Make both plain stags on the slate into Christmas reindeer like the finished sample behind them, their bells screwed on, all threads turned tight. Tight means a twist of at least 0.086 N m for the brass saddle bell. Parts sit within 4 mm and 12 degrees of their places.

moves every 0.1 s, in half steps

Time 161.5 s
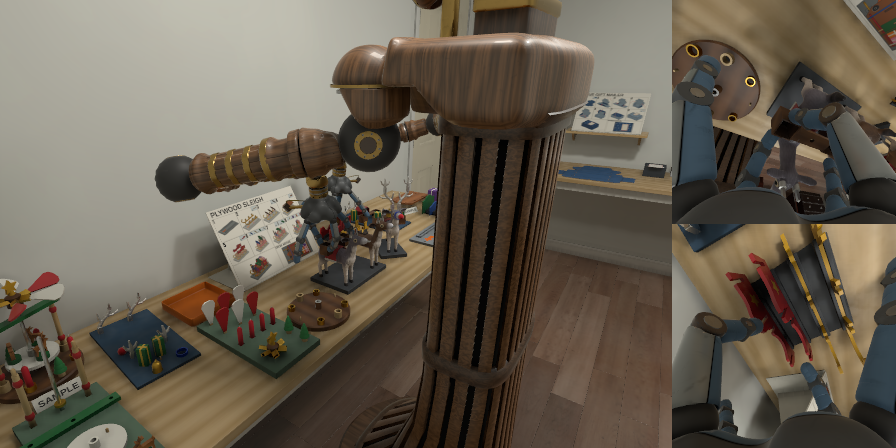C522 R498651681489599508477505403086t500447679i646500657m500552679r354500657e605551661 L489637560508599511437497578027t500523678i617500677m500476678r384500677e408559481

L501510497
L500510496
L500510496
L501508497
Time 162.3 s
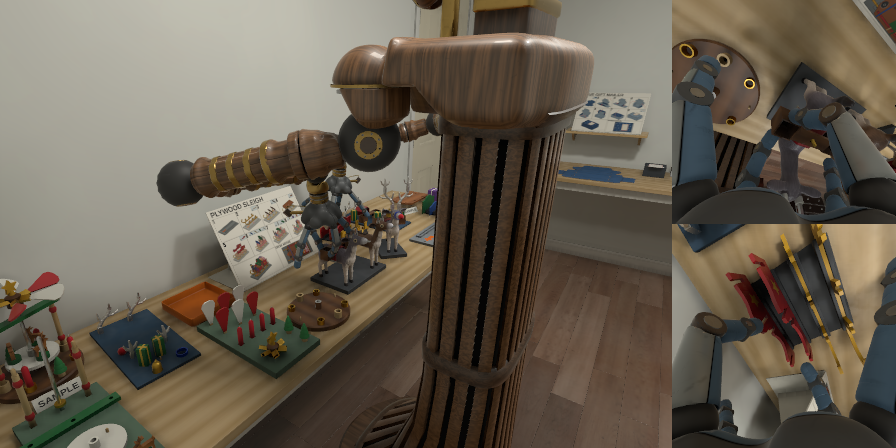C522 R498651681489599508477505403086t500447679i646500657m500552679r354500657e605551661 L489641560508599511437497578027t500523678i617500677m500476678r384500677e408561480

L499500498
hold
hold
hold
Lt500494497m498510496
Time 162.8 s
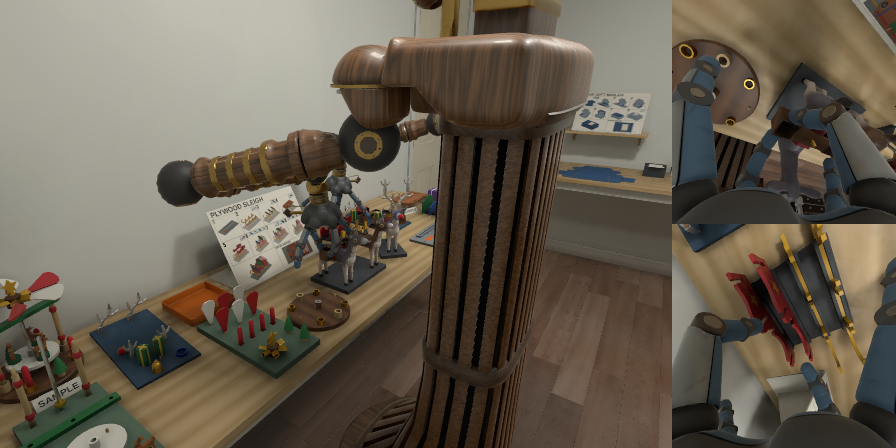C522 R498651681489599508477505403086t500447679i646500657m500552679r354500657e605551661 L489642560508599511437497578027t500523678i617500677m500476678r384500677e408562480

Lt500501500m500501500
Lm500499500
Lt500501500m500499500
Lt500501499m500498499
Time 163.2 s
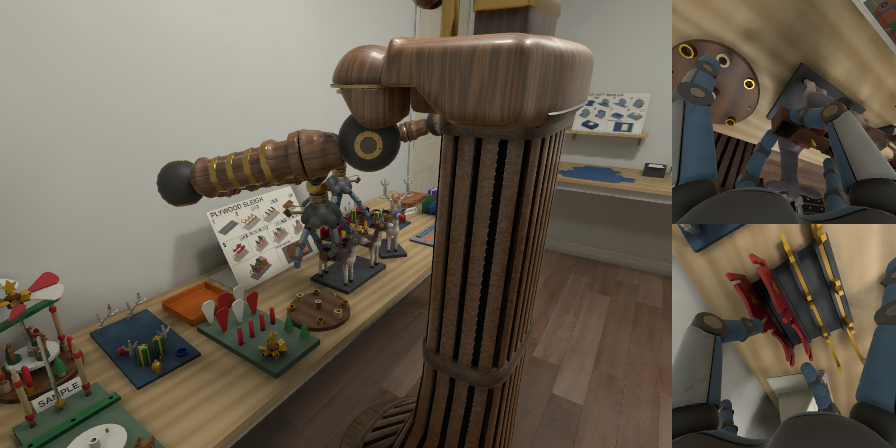C522 R498651681489599508477505403086t500447679i646500657m500552679r354500657e605551661 L489642560508599511437497578031t500525679i617500677m500474679r384500677e408562480

Lt500502499m500497499
Lt500507500i512500493m500494500r488500494
Lt500506501i517500490m500495501r483500491
Li523500486r479500487
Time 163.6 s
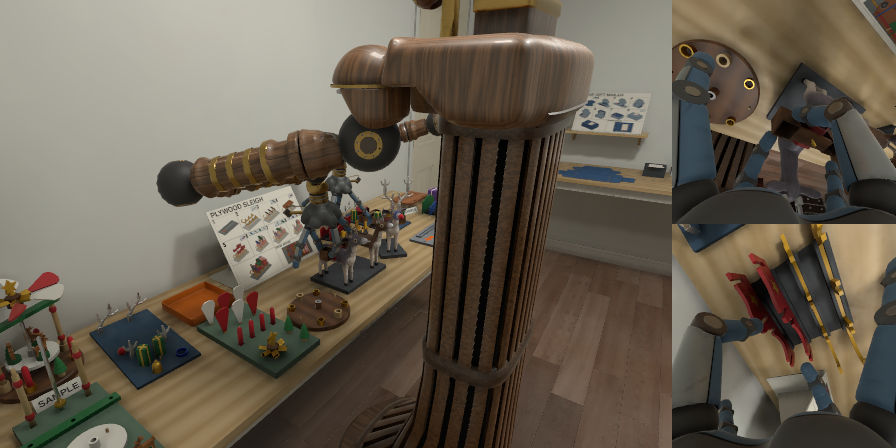C522 R498651681489599508477505403086t500447679i646500657m500552679r354500657e605551661 L489642560508599511437497578042t500531678i626500672m500469678r375500673e408562480

Li518500488r485500489
Li512500491r487500490
L501498497r491500493
L500486496i503500497r494500495
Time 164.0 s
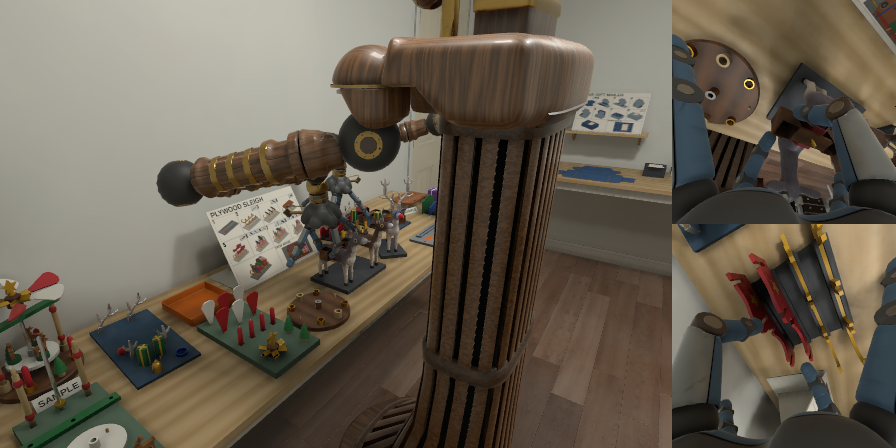C522 R498651681489599508477505403086t500447679i646500657m500552679r354500657e605551661 L489641560508599511437497578044t500532679i643500660m500468679r356500660e408561480

L497464493500498500500
L482452480500492500500i503500498
L460456459498484501500i504500496r496500497
L441470441497478499500i503500497e482472412
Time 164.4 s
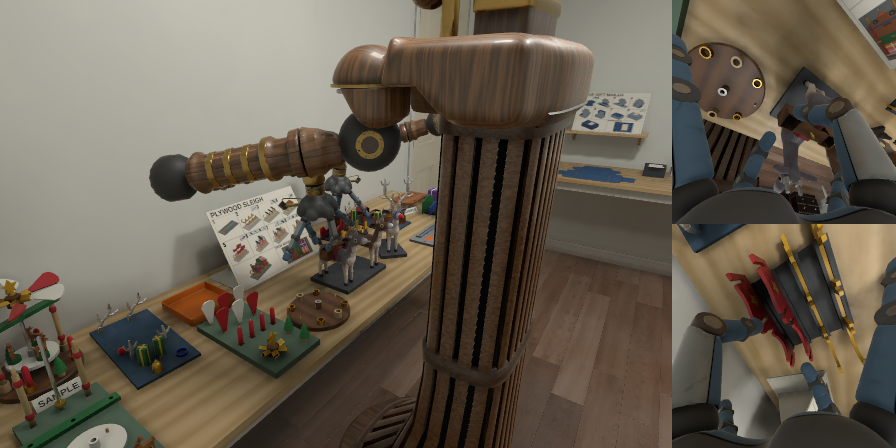C522 R498651681489599508477505403086t500447679i646500657m500552679r354500657e605551661 L484633555507599511432497574044t500532679i644500659m500468679r357500660e406557474

L429486431497472499500r497500497
L425496426496470500500
L425500426496470500500
L426500428496472500500
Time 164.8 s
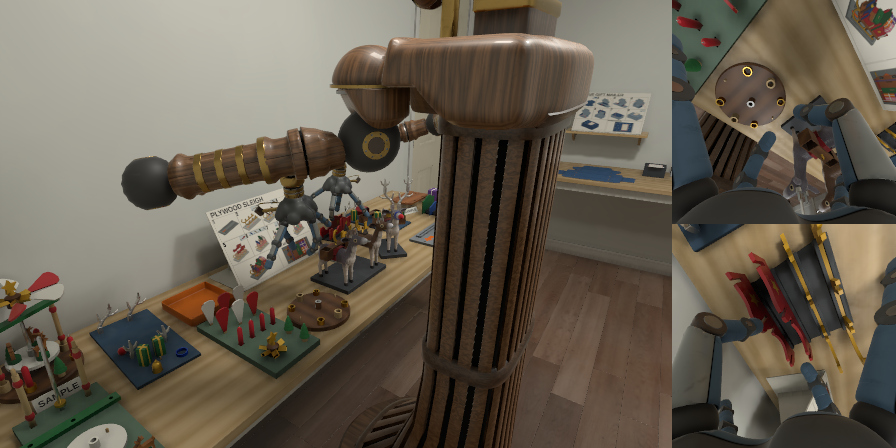C522 R498651681489599508477505403086t500447679i646500657m500552679r354500657e605551661 L468631540506599510418499557044t500532679i646500657m500468679r354500657e404553448

L424500429496472502500
L423500427496470502500
L425500426496470500500
L425500426496470500500e530478401
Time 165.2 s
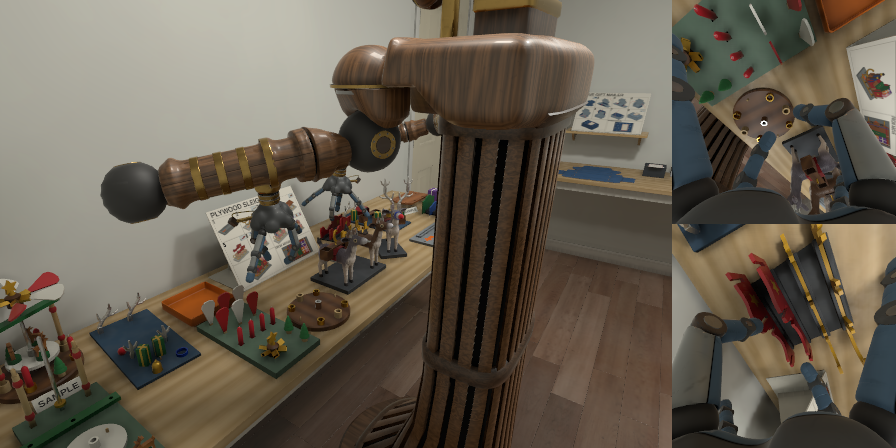C522 R498651681489599508477505403086t500447679i646500657m500552679r354500657e605551661 L451631524504600509407500537044t500532679i646500657m500468679r354500657e409550421

L426500428496470500500
L424498429496470502500
L424498429496472502500
L426498428496472500500
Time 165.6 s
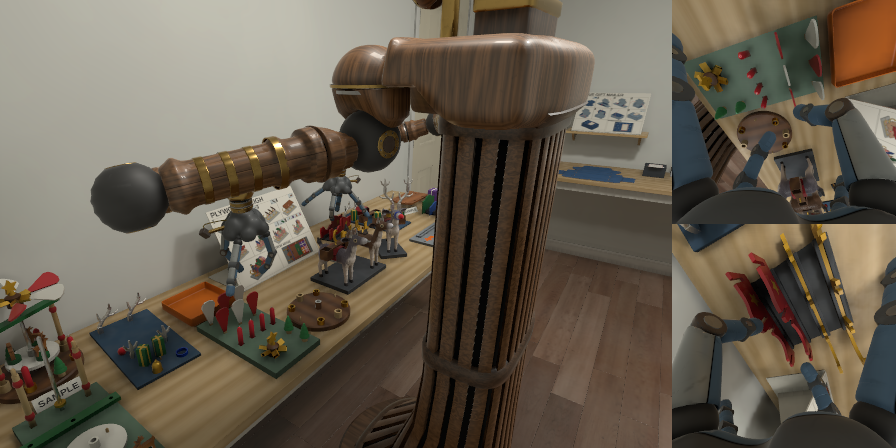C522 R498651681489599508477505403086t500447679i646500657m500552679r354500657e605551661 L434631508502600507401501515044t500532679i646500657m500468679r354500657e419546400

L426500428496470500500
L426500428496470502500e537482446
L426500428496470502500
L424500429496470502500
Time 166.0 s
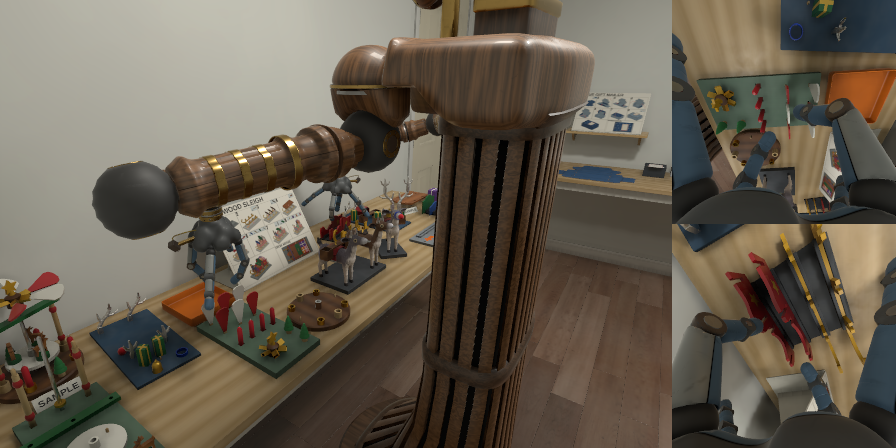C522 R498651681489599508477505403086t500447679i646500657m500552679r354500657e605551661 L417631492501600505400502492044t500532679i646500657m500468679r354500657e428543386

L424498429496470502500
L426498428496470500500
L426498428496472500500e521486478
L427502430496472502500e518486481
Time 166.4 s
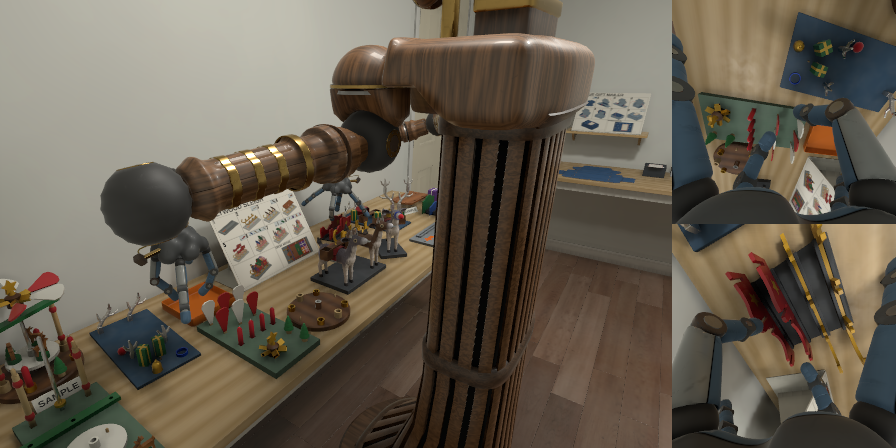C522 R498651681489599508477505403086t500447679i646500657m500552679r354500657e605551661 L402631478501600503404502472044t500532679i646500657m500468679r354500657e435541378

L427510430496470502500
L434528435496472502500
L444552448496478502500
L461574463496484502500
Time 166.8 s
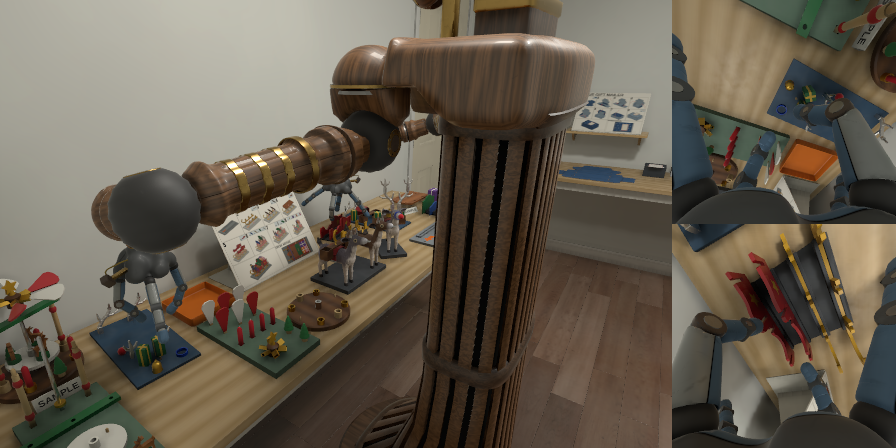C522 R498651681489599508477505403086t500447679i646500657m500552679r354500657e605551661 L385638462501600501413501451044t500532679i646500657m500468679r354500657e439544375

L480586480e494544511
L496580495499498503500
L503562501
L505538502
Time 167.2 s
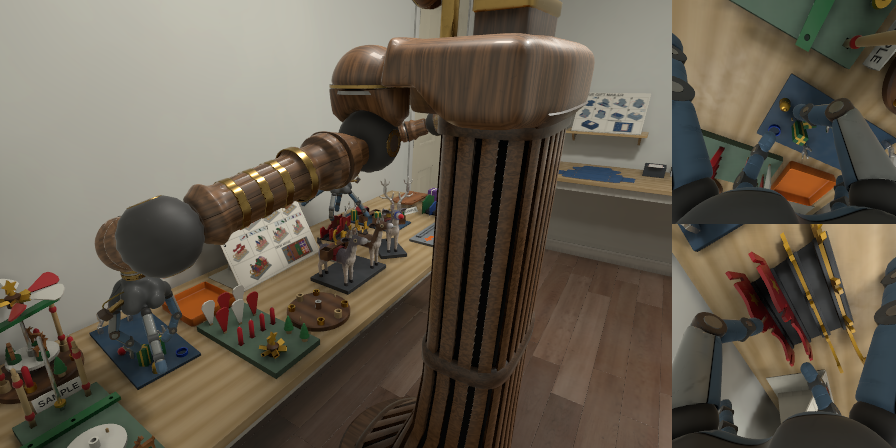C522 R498651681489599508477505403086t500447679i646500657m500552679r354500657e605551661 L382654459501600500415501447044t500532679i646500657m500468679r354500657e438553377

L504516500
L503504501
hold
hold
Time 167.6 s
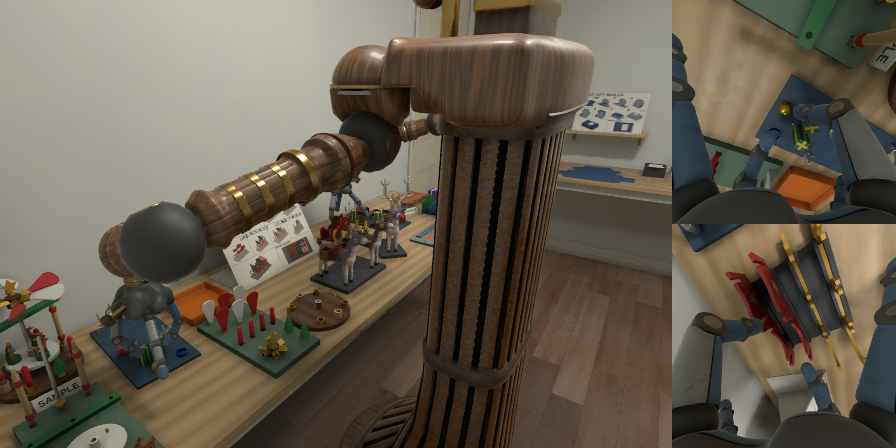C522 R498651681489599508477505403086t500447679i646500657m500552679r354500657e605551661 L382658460500600500415500447044t500532679i646500657m500468679r354500657e438555377

hold
hold
hold
L503496501
hold
L503498501
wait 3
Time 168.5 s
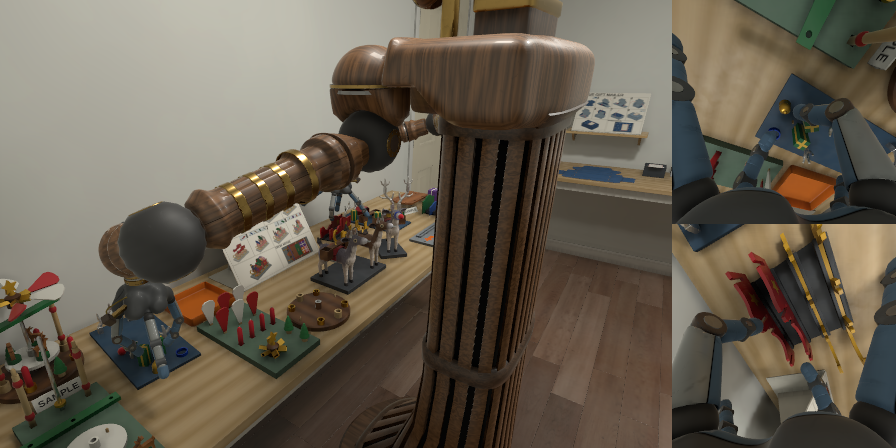C522 R498651681489599508477505403086t500447679i646500657m500552679r354500657e605551661 L382658460500600500415500447044t500532679i646500657m500468679r354500657e438555377

Le484472509
Le475446513
Le474442516
Le477448517
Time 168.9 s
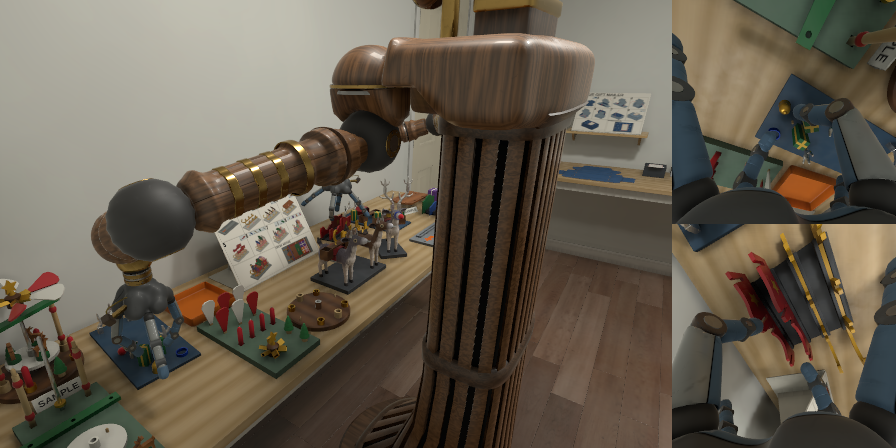C522 R498651681489599508477505403086t500447679i646500657m500552679r354500657e605551661 L382658460500600500415500447044t500532679i646500657m500468679r354500657e435546379

Le475446522
L504498498e477444521
Le477446526
Le480460524
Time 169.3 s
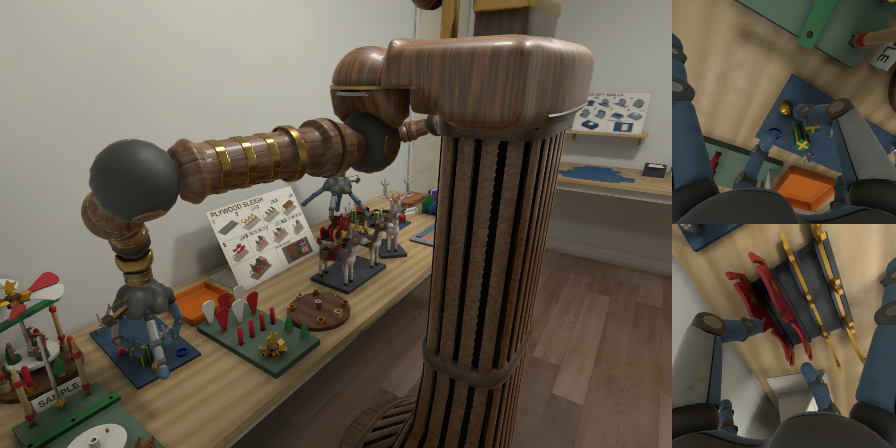C522 R498651681489599508477505403086t500447679i646500657m500552679r354500657e605551661 L382658460500600500415500447044t500532679i646500657m500468679r354500657e430533384

hold
hold
hold
L502498499
hold
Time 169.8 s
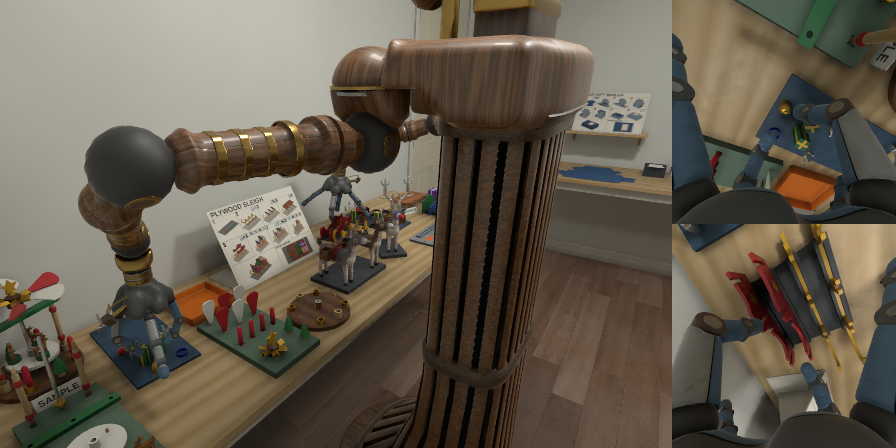C522 R498651681489599508477505403086t500447679i646500657m500552679r354500657e605551661 L382657460500600500415500447044t500532679i646500657m500468679r354500657e429531385

Lt500498500m500502500
Lt500495500m500504500
Lt500495500m500505500
Lt500499500m500501500
Lt500496498i498500502m500506498r503500502
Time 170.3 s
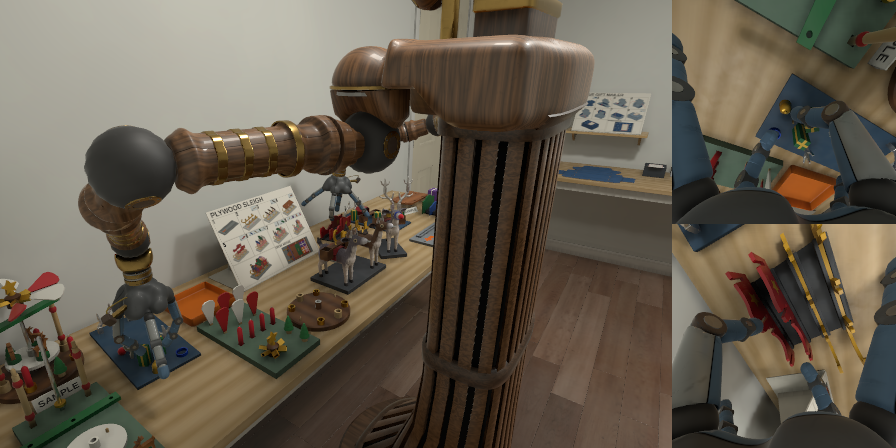C522 R498651681489599508477505403086t500447679i646500657m500552679r354500657e605551661 L382658460500600500415500447035t500527679i646500657m500472679r354500657e429531385

Lt500499500i500500501m500501500r500500501
Lt500496499i498500502m500505498r502500502
Lt500494498i494500505m500508497r505500504
L502500499t500501501i500500499m500499501r499500499
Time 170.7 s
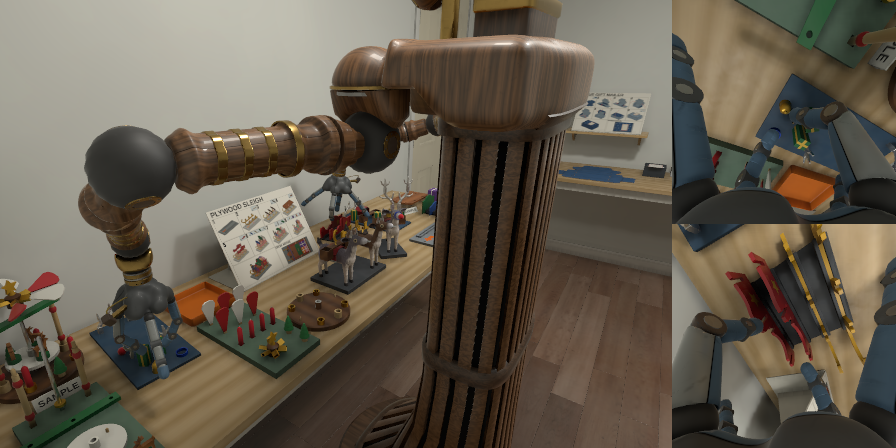C522 R498651681489599508477505403086t500447679i646500657m500552679r354500657e605551661 L382658460500600500415500447029t500525678i644500659m500475678r356500659e429531385

L500516500i504500496m500497502
L497534499i503500497
L499546498t500501500i503500497
L502550499i503500497e488536516
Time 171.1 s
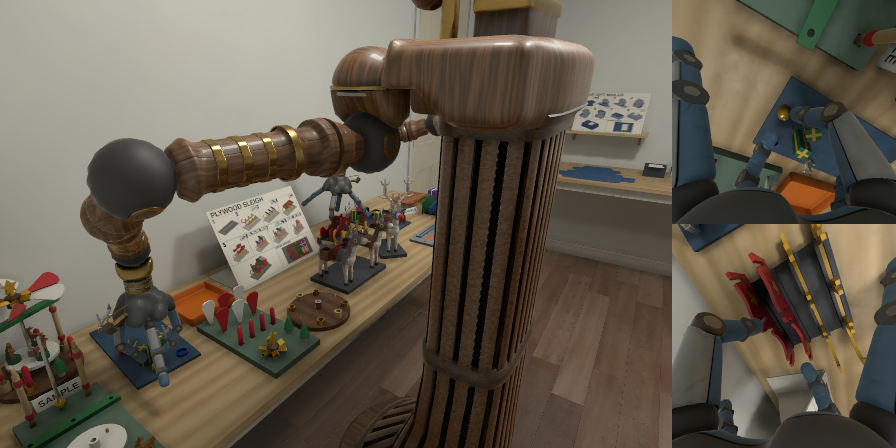C522 R498651681489599508477505403086t500447679i646500657m500552679r354500657e605551661 L382664460500600500415501447032t500526679i639500664m500474679r355500658e428536386

L502542499i507500493
L502530499
L502516499
hold
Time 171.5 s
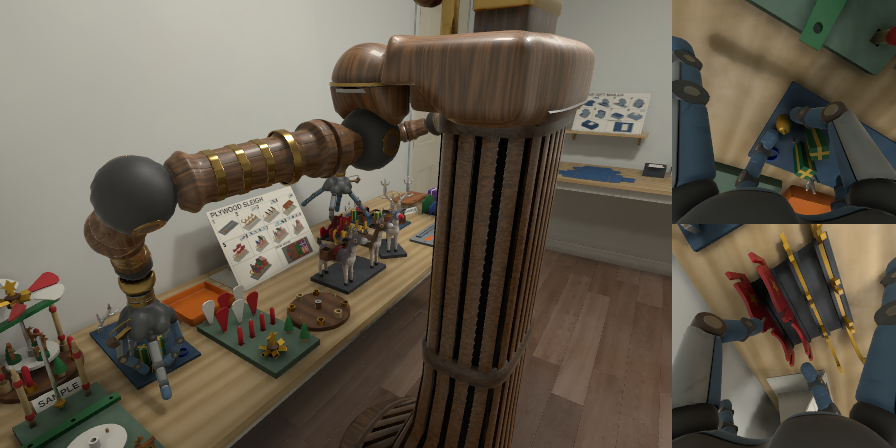C522 R498651681489599508477505403086t500447679i646500657m500552679r354500657e605550661 L382672460500600500415500447032t500526679i640500663m500474679r355500658e427541387

hold
L502500499
L502504499
hold
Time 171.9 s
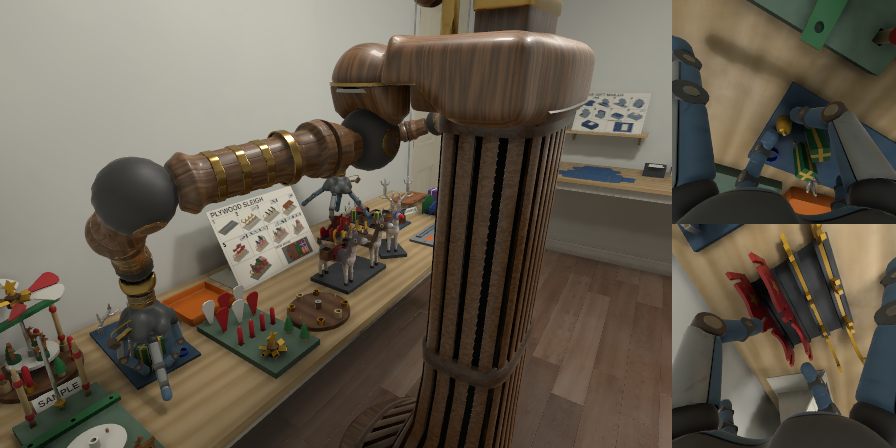C522 R498651681489599508477505403086t500447679i646500657m500552679r354500657e605550661 L382673460500600500415500447032t500526679i640500663m500474679r355500658e427542387

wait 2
Lt500496500m500505500
hold
Lt500495500m500505500
Lt500495500m500505500
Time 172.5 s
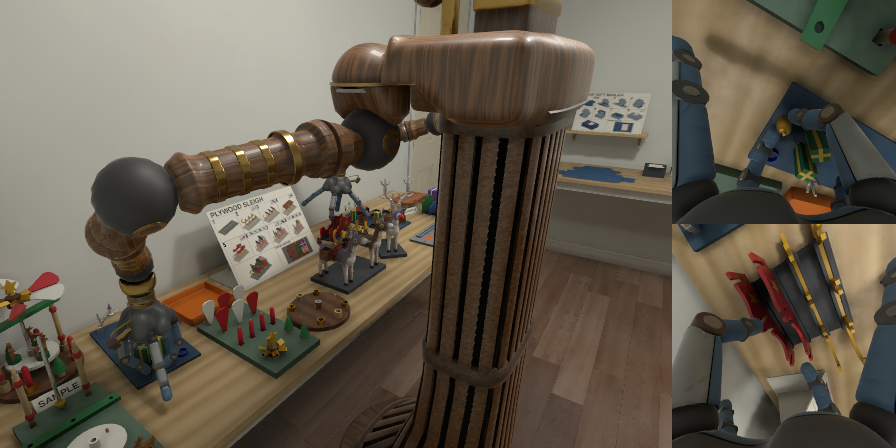C522 R498651681489599508477505403086t500447679i646500657m500552679r354500657e605550661 L382672460500600500415500447023t500522679i640500663m500479679r355500658e427542387

Lt500496500m500505500
Lt500495500m500506500
Lt500498499i505500495m500504498r501500501
Lt500497497i502500498m500507495r505500504
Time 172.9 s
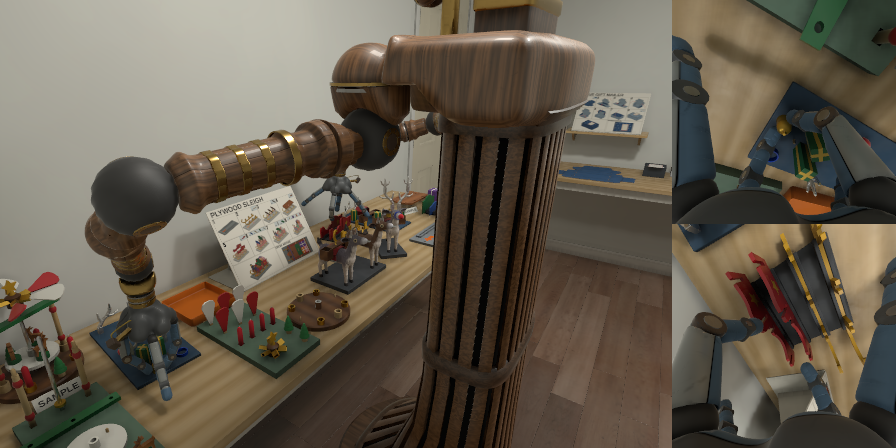C522 R498651681489599508477505403086t500447679i646500657m500552679r354500657e605550661 L382672460500600500415500447018t500519680i640500663m500481680r355500658e427541387

L502486499i499500501r507500506
L502462499t500493497i498500502m500508496r508500506
L502436499t500493498i498500501m500507498r507500506
Re492502501 L504416500i498500501r508500505e506442493
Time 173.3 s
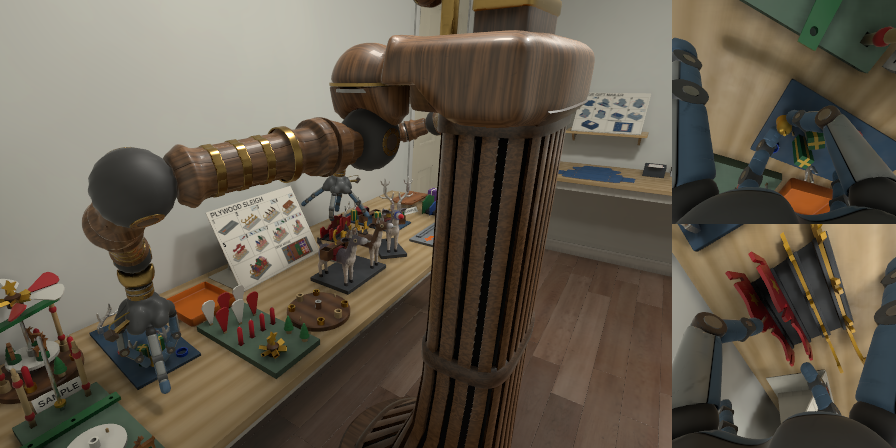C522 R498651681489599508477505403086t500447679i646500657m500552679r354500657e605550661 L382665460500600500415500447017t500518679i637500665m500481679r363500664e428537386

L504402500i498500501m500508497r507500505e506432495
L503396501i495500504m499509496r508500505e512434492
L503394501500502500500i493500504e515432493
L506394504i495500503r504500503e514430498
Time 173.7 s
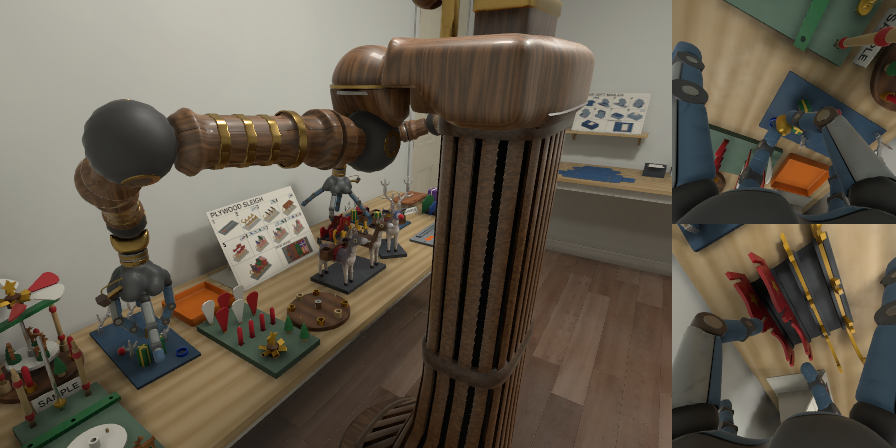C522 R498651681489599508477505403086t500447679i646500657m500552679r354500657e605551661 L382646460499600500415499447017t500518679i634500667m500481680r370500670e432521383

L519402518500508500500i499500500e511438504
L539416533499518498500i497500501m500509496e506448508
L556438552499528498500e495464518
L569466566499534498500e483478525
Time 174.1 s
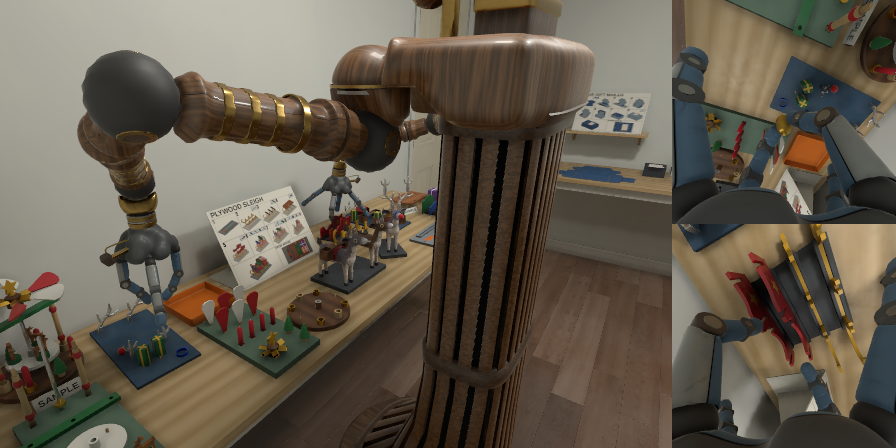C522 R498651681489599508477505403086t500447679i646500657m500552679r354500657e605550661 L390624467499600500409499459017t500518679i627500671m500481680r373500672e434508384

L576486571502536499500e475492533
L578496570502538499500e471500537
L578500570499538498500e463504545
L578500572499538498500e458504554
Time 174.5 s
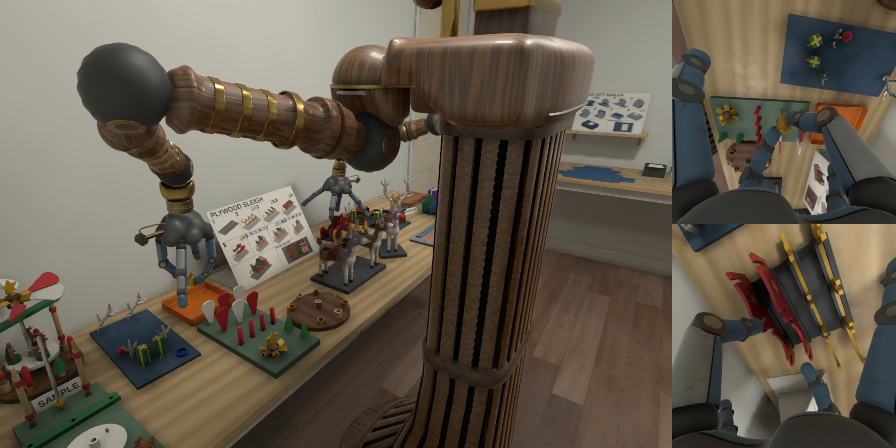C522 R498651681489599508477505403086t500447679i646500657m500552679r354500657e605551661 L404623481499600500401499483017t500518679i626500671m500481680r373500672e428506392

L578500572502538499500e459506556
L576498571502538499500e458508563
L578498570499538498500e454512573
L578500570500538500500e455514580
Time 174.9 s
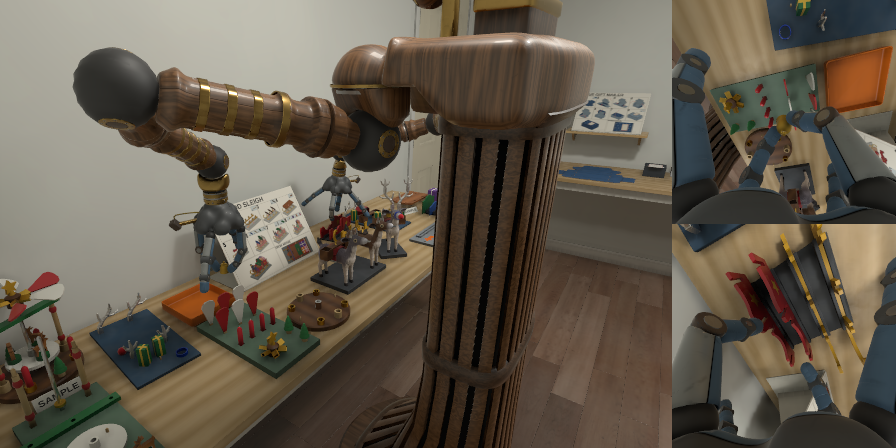C522 R498651681489599508477505403086t500447679i646500657m500552679r354500657e605550661 L423623499499600499401499516017t500518679i626500671m500481680r373500672e419507405

L578500572502538499500e457514585
L578500570501538497500e460514591
L578498570499538498500e461516599
L576498571500536500500e465516608
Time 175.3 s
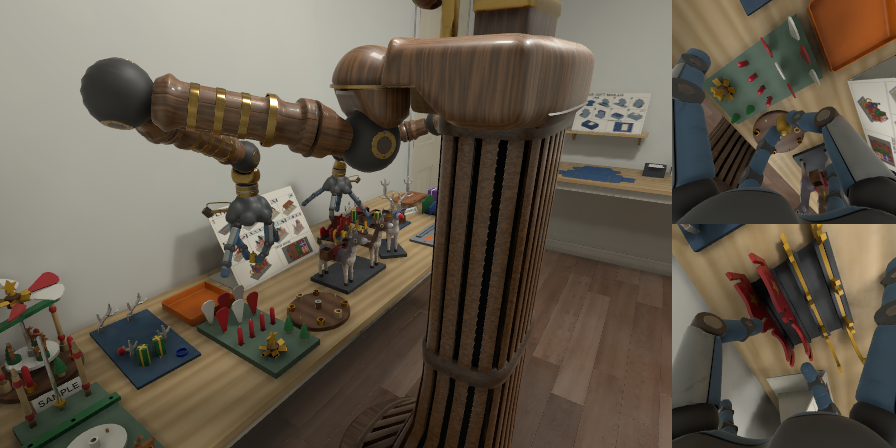C522 R498651681489599508477505403086t500447679i646500657m500552679r354500657e605551661 L438623513499600499409500541017t500518679i626500671m500481680r373500672e410510426

L578500570502536499500e471516612
L578500570502538499500e477518609
L577498569502538499500e485520614
L575498569500538500500e490518619
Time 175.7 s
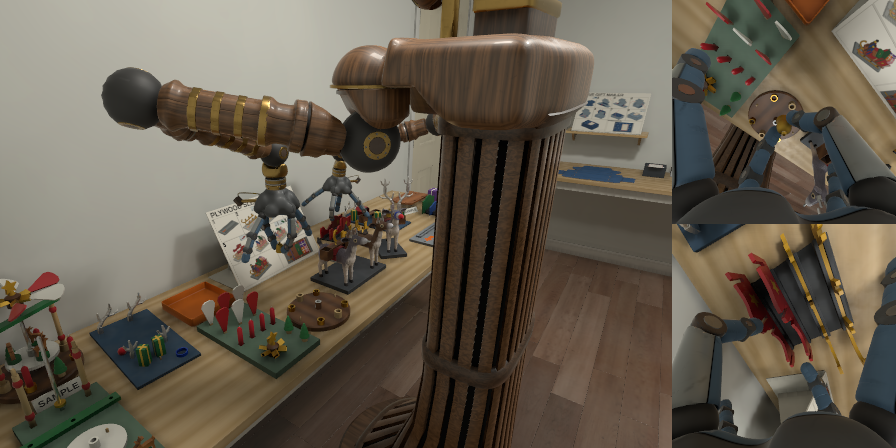C522 R498651681489599508477505403086t500447679i646500657m500552679r354500657e605551661 L457623532499600500427500568017t500518679i626500671m500481680r373500672e405513451

L576498571500538500500e498516623
L578500570501538497500e508518619
L577500569501538497500e514518614
L574500568502538499500e520516612
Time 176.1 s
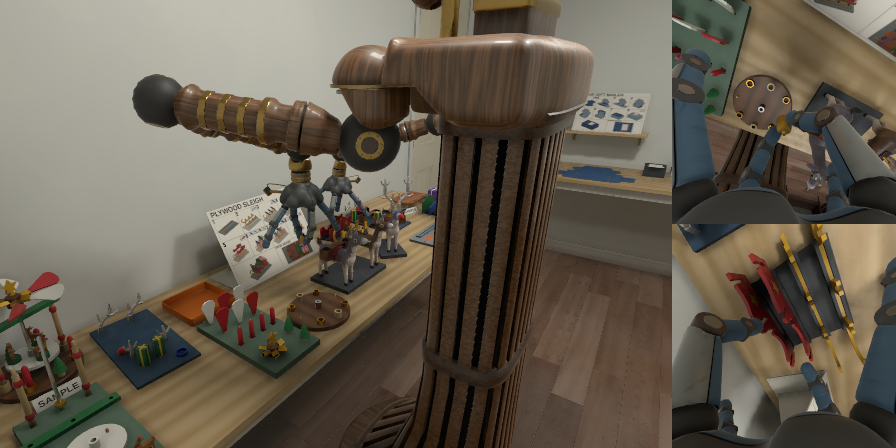C522 R498651681489599508477505403086t500447679i646500657m500552679r354500657e605550661 L474623548499600499450501587017t500518679i626500671m500481680r373500672e406516479

L575500569502536499500e528518612
L577498569502536499500e532518606
L573502566502536499500e535520598
L566512560502534499500e538522590
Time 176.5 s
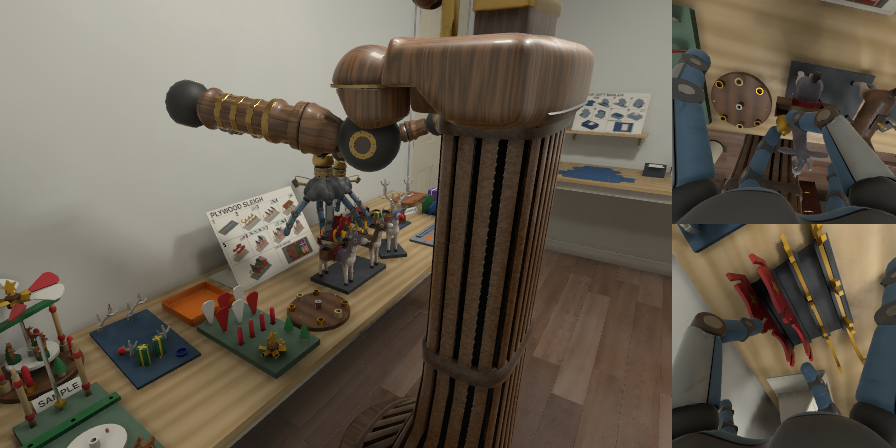C522 R498651681489599508477505403086t500447679i646500657m500552679r354500657e605550661 L490624564499600499476500597017t500518679i626500671m500481680r373500672e414519503

L551524545502526499500
L528536523502514499500
L509532505
L499516498
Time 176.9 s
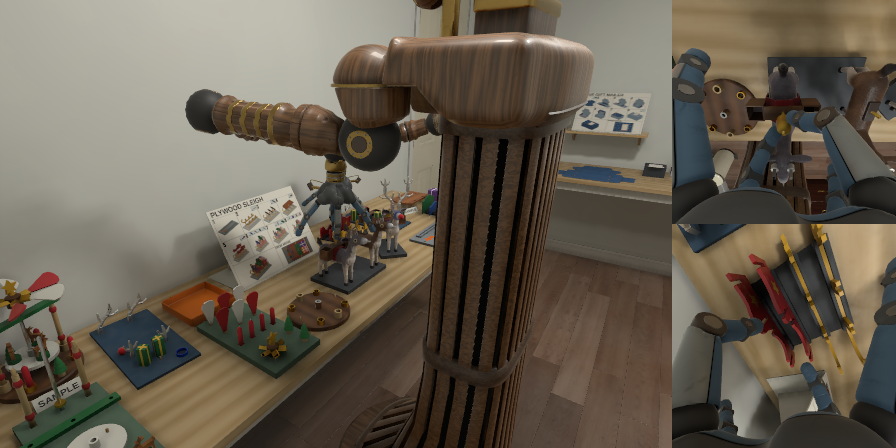C522 R498651681489599508477505403086t500447679i646500657m500552679r354500657e605550661 L498631571499600499489501599017t500518679i626500671m500481680r373500672e418525514

L498504496
hold
L501498497
Lt500495498m499509495
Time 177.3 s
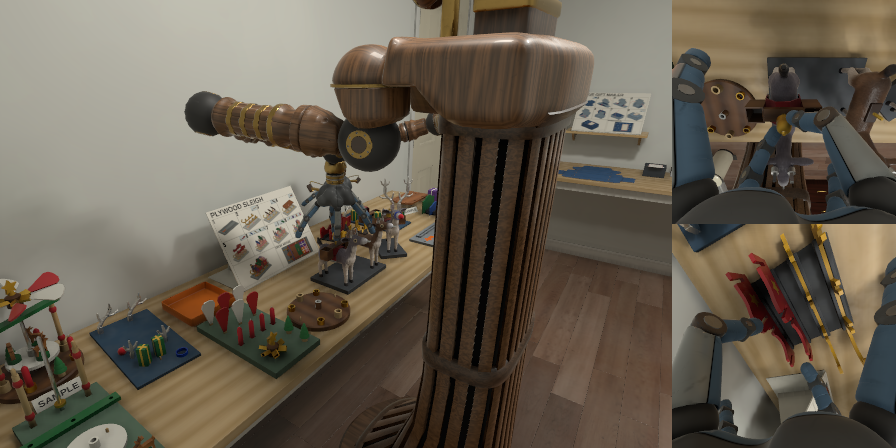C522 R498651681489599508477505403086t500447679i646500657m500552679r354500657e605550661 L497631571499600500489500599017t500518679i626500671m500481680r373500672e418526514

hold
hold
hold
L498498495
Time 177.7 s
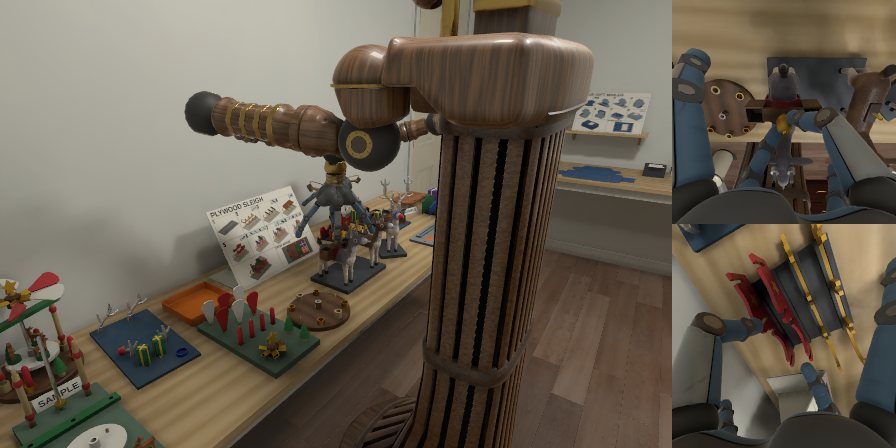C522 R498651681489599508477505403086t500447679i646500657m500552679r354500657e605550661 L497631571500600500489500599017t500519680i626500671m500482679r373500672e418525514

hold
hold
L501500497
hold
hold
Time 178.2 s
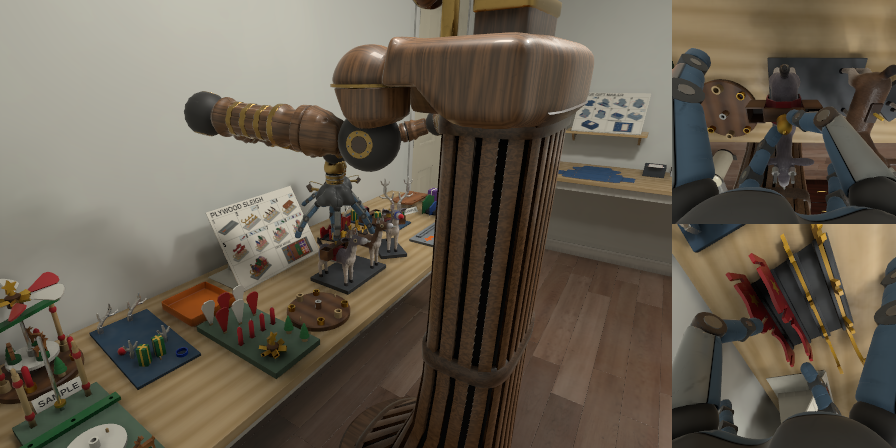C522 R498651681489599508477505403086t500447679i646500657m500552679r354500657e605550661 L497631571499600500489500599017t500519680i626500671m500482679r373500672e418526513

L500500496500502500500
L502502495
L502502495
L501504497t500494497m500507497
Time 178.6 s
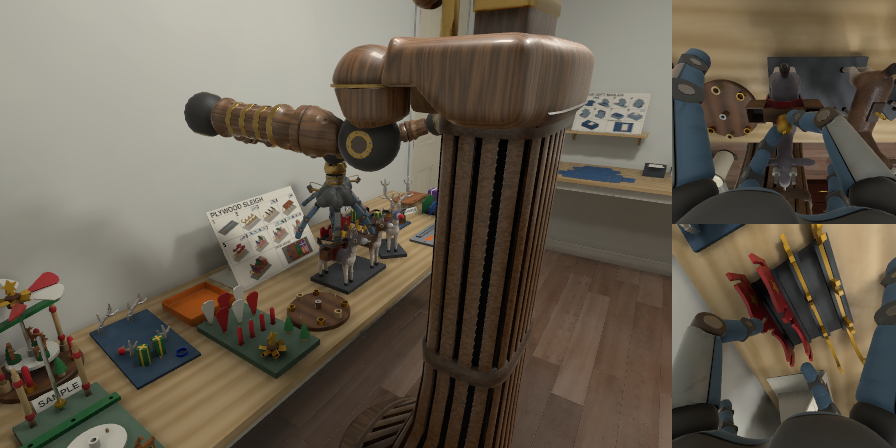C522 R498651681489599508477505403086t500447679i646500657m500552679r354500657e605550661 L497632570499600500490500599017t500519680i626500671m500482679r373500672e418526513

L501506497
L501508497
L500508496
L500508496
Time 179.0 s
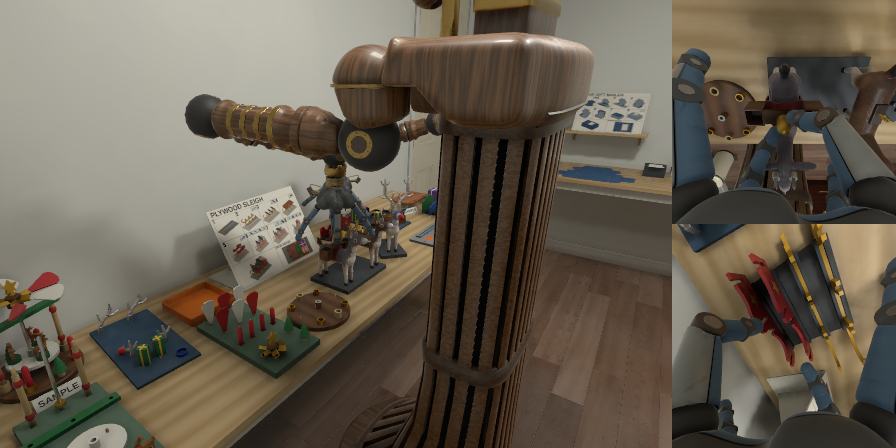C522 R498651681489599508477505403086t500447679i646500657m500552679r354500657e605550661 L497634570500600500490500599017t500519680i626500671m500482680r373500672e418527514

L501508497
L501508497
hold
L501502497
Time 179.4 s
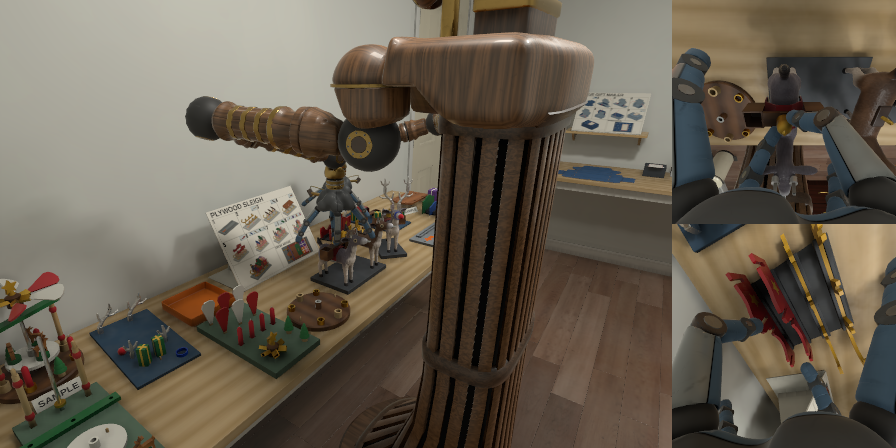C522 R498651681489599508477505403086t500447679i646500657m500552679r354500657e605550661 L497635570499600500490500599017t500519680i626500671m500482680r373500672e418528514

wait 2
L500498496
hold
Lt500495498m499506497
Lt500498499m500502499
Lt500501500m500499500
Lt500501500m500498500
Lt500502500m500498500
Lt500502500m500497500
Lt500505499i504500498m500494500r497500498
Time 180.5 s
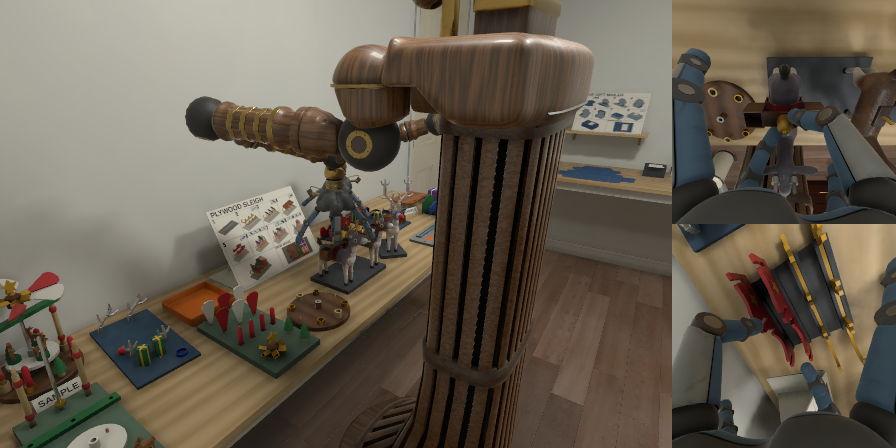C522 R498651681489599508477505403086t500447679i646500657m500552679r354500657e605550661 L497636570500600500490500599022t500522680i626500671m500479680r373500672e418529514

Lt500506499i511500493m500494499r489500493
Lt500504499i513500492r485500490
Li512500491r487500490
Li510500493m500499500r492500493
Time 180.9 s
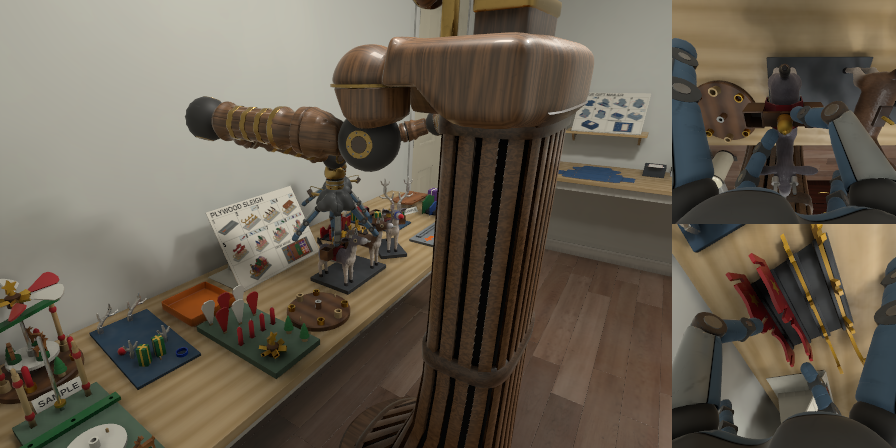C522 R498651681489599508477505403086t500447679i646500657m500552679r354500657e605550661 L497636570500600500490500599033t500527679i639500664m500474679r360500663e418529514

Lt500499500i507500494
L501494497r497500497
L501474497500498500500e498482496
L499454498500492500500e496468491
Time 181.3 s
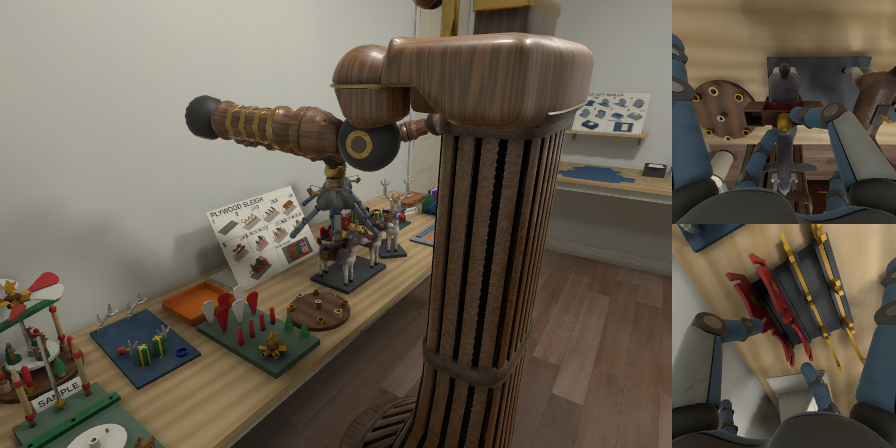C522 R498651681489599508477505403086t500447679i646500657m500552679r354500657e605550661 L497633570500600500489500599032t500526679i645500658m500474679r361500664e418527514

L498444496500472500500r493500494e498466490
L501444497500452500500r492500493e498472490
L501464497500440500500e500488496
L501486497500432500500e499498498
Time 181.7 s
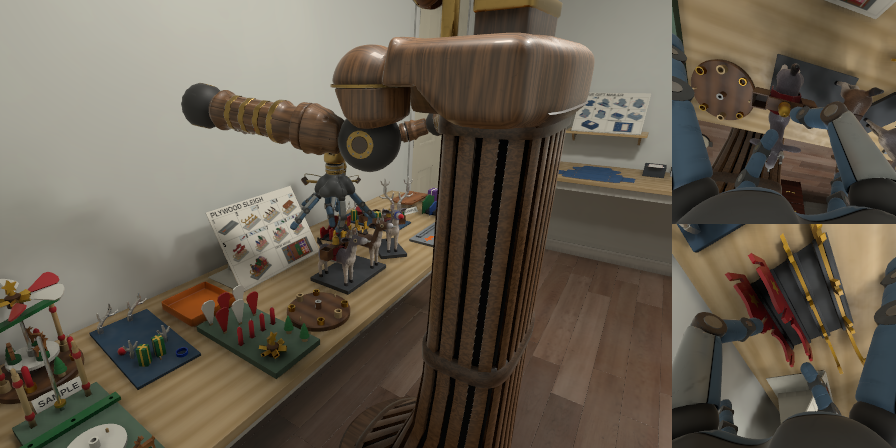C522 R498651681489599508477505403086t500447679i646500657m500552679r354500657e605550661 L497623570500600500458500591032t500526679i646500658m500474679r358500661e418521511

L499494498500430500500r496500496e500502500
L499494498500430500500r496500496
L501494497500430500500e500504500
L501494497500432500500r497500497
